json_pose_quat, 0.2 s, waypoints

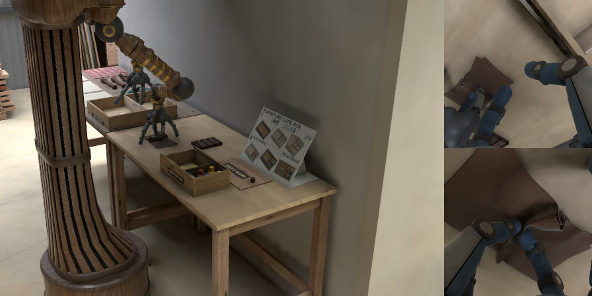R 456 58 869, 0 0 -100, -1 100 0, 1, tips 0 -8 179, 116 0 177, 0 13 179, -116 0 177. L 439 268 1038, 0 0 -100, -1 100 0, 32, tips 0 26 179, 146 0 158, 0 -26 179, -146 0 158. Base. Camera -839 -2602 2045, 50 77 -39, 84 -54 1
{"right": {"position": [0.456, 0.058, 0.869], "rotation": [0.000, -0.004, 1.000, -0.001], "gripper": 0.001, "thumb": [0.000, -0.008, 0.179], "index": [0.116, 0.000, 0.177], "middle": [0.000, 0.013, 0.179], "ring": [-0.116, 0.000, 0.177]}, "left": {"position": [0.439, 0.268, 1.038], "rotation": [0.002, 0.003, -1.000, 0.000], "gripper": 0.032, "thumb": [0.000, 0.026, 0.179], "index": [0.146, 0.000, 0.158], "middle": [0.000, -0.026, 0.179], "ring": [-0.146, 0.000, 0.158]}, "base": [0.000, 0.000, 0.000]}

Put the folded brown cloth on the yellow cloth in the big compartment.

{"right": {"position": [0.457, 0.058, 0.868], "gripper": 0.000, "thumb": [0.000, -0.001, 0.175], "index": [0.115, 0.000, 0.177], "middle": [0.000, 0.003, 0.174]}}
